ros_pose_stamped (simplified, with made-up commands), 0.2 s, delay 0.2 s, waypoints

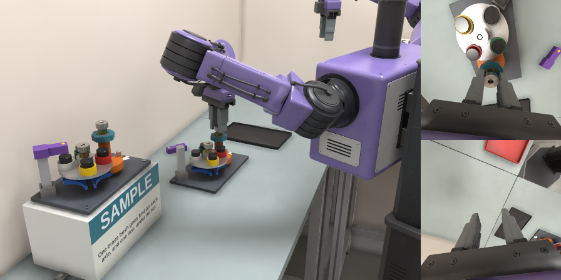R 449 -349 325, 0 0 -100, -82 57 0, 40. L 448 167 135, 0 0 -100, 100 -7 0, 26. Base. Camera -473 1036 653, 68 -61 -41, -68 -74 -1
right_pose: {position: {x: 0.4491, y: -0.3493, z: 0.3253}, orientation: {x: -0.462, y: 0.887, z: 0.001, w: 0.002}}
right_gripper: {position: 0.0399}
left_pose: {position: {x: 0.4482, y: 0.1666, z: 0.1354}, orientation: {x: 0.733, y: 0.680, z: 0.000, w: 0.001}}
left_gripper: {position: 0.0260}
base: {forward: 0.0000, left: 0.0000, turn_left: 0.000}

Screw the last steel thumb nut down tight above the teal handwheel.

right_pose: {position: {x: 0.4489, y: -0.3496, z: 0.3254}, orientation: {x: -0.462, y: 0.887, z: -0.001, w: 0.002}}
left_pose: {position: {x: 0.4479, y: 0.1659, z: 0.1352}, orientation: {x: 0.907, y: 0.420, z: 0.000, w: 0.001}}
left_gripper: {position: 0.0154}
base: {forward: 0.0005, left: 0.0000, turn_left: 0.001}
